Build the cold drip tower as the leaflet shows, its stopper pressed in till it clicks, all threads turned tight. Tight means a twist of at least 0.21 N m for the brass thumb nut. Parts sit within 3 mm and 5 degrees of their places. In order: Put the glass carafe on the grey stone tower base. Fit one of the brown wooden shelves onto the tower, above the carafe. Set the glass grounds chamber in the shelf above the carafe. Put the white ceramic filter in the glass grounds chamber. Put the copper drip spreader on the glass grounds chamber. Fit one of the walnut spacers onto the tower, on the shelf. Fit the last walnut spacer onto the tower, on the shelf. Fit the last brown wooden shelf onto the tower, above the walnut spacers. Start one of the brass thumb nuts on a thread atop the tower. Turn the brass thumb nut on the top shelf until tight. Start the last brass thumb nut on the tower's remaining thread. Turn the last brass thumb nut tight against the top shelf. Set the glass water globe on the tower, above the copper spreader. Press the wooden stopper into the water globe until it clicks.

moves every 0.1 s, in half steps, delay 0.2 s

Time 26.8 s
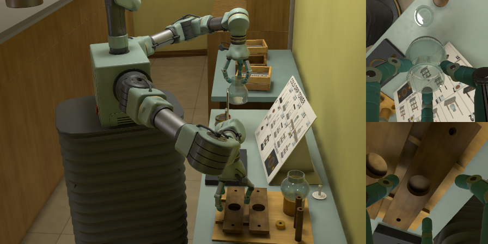C525 R530716570500600500401500516090t500447647i546527647m454527647e510638506 L551661702501600500531500595047t500530646i529484646m472485646e502620750

L395492412
L385498406500502502500
L383500402e539514455
L385502400e547514441
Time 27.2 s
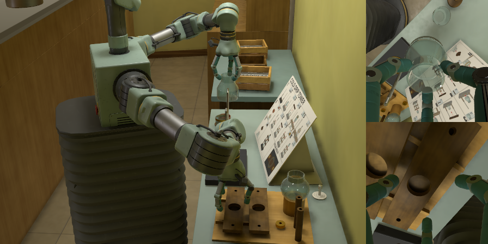C525 R530716570500600500401500516090t500447647i546527647m454527647e510638506 L539655691501600500532499595047t500530646i529484646m472485646e504619748

L404502399e553512429
L432502397498502500500e557512415
L478502398e555504405
L522500396e551500403
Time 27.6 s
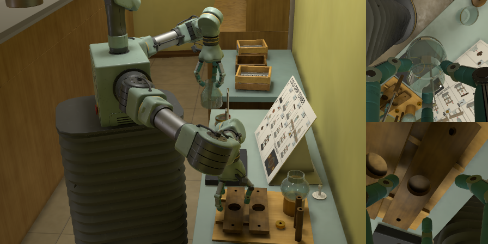C525 R530716570500600500401500516090t500447647i546527647m454527647e510638506 L522656676501600501533499595047t500530646i529484646m472485646e511621740

L556500397500502500500e545492403
L572500399e539490403
R498496502 L567506411500502500500
L555518429
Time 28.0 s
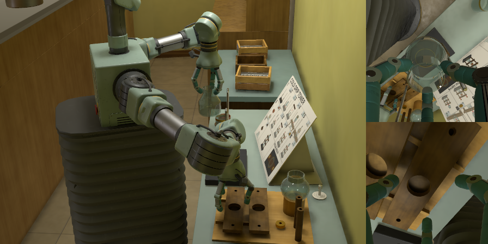C525 R530716570500600500401500516090t500447647i546527647m454527647e510638506 L522656659500600500533500594047t500530646i529484646m472485646e519621725

L541548447
L531582462498502498500
L520616474
L512634482
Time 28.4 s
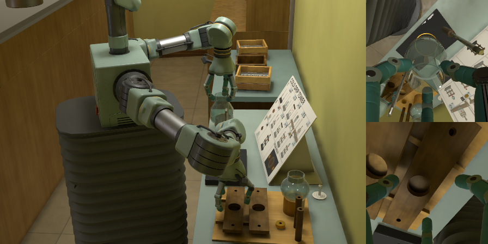C525 R530716570500600500401500516090t500447647i546527647m454527647e510638506 L533661646500600501534499594047t500530646i529484646m472485646e524624712

L506642490500502500500
L502640494
L498620498
L498594500
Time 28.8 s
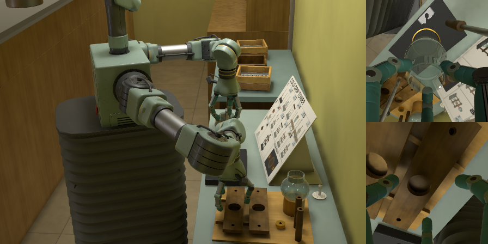C525 R530716570500600500401500516090t500447647i546527647m454527647e510638506 L535679643500600500535500594047t500530646i529484646m472485646e525635711

L496556500
L498528502
hold
L498500502
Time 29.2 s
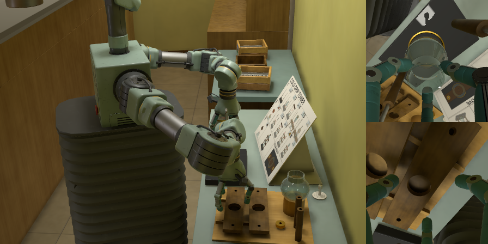C525 R530716570500600500401500516090t500447647i546527647m454527647e510638506 L535695643500600501536500593047t500530646i529484646m472485646e523647711

hold
Li481512492m518512492
hold
L498502502
L498510502
L498514502
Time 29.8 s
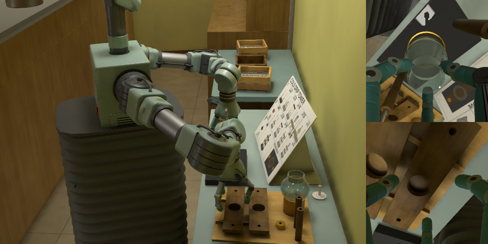C525 R530716570500600500401500516090t500447647i546527647m454527647e510638506 L535697643500600500536500593047t500530646i529485646m472485646e523648711

L498516502
L498514502
L498514502
hold
